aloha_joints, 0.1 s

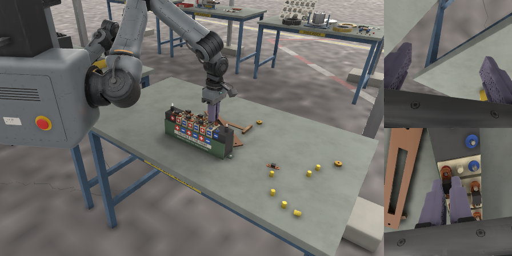R joints 137 0 102 131 49 27 76, 226 -531 136, 0 0 -100, -84 54 0, 12. L joints 61 -16 -22 66 5 -109 25, 674 -11 183, 36 2 -93, -6 100 0, 94. Torso joints 278. Base. Camera -724 -546 660, 85 9 -52, 11 -99 1
[1.059, -0.278, -0.390, 1.151, 0.091, -1.901, 0.437, 1.00, 2.396, -0.006, 1.776, 2.291, 0.850, 0.478, 1.328, 0.13, 0.278, 0.000, 0.000, 0.000]

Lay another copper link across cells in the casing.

[1.059, -0.278, -0.390, 1.150, 0.091, -1.901, 0.437, 1.00, 2.387, 0.002, 1.785, 2.293, 0.849, 0.462, 1.327, 0.00, 0.278, 0.000, 0.000, 0.000]
